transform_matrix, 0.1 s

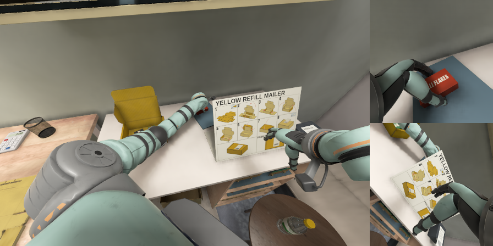R 395 -56 251, 21 -18 -96, 65 76 0, 81, tips 13 -10 103, 18 89 104, 3 89 105. L 664 355 35, 39 -16 -90, -42 -91 -2, 68, tips 12 0 104, 18 -80 105, 3 -80 105. Base. Head 36 44. Camera 93 49 578, 53 42 -73, 59 -81 -4
right matrix: -0.734 0.645 0.212 0.395 0.620 0.764 -0.178 -0.056 -0.277 0.001 -0.961 0.251; gripper: 0.081; thumb: 0.013 -0.010 0.103; index: 0.018 0.089 0.104; middle: 0.003 0.089 0.105
left matrix: 0.817 -0.421 0.393 0.664 -0.388 -0.907 -0.165 0.355 0.426 -0.018 -0.905 0.035; gripper: 0.068; thumb: 0.012 0.000 0.104; index: 0.018 -0.080 0.105; middle: 0.003 -0.080 0.105
base: 0.000 0.000 0.000
head: 0.628 0.769

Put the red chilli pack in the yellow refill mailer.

right matrix: -0.734 0.645 0.213 0.394 0.620 0.764 -0.179 -0.056 -0.278 0.001 -0.961 0.251; gripper: 0.080; thumb: 0.012 -0.010 0.103; middle: 0.004 0.090 0.105
left matrix: 0.817 -0.421 0.394 0.663 -0.388 -0.907 -0.165 0.355 0.426 -0.018 -0.904 0.026; gripper: 0.058; thumb: 0.013 -0.004 0.105; index: 0.018 -0.078 0.106; middle: 0.003 -0.078 0.105
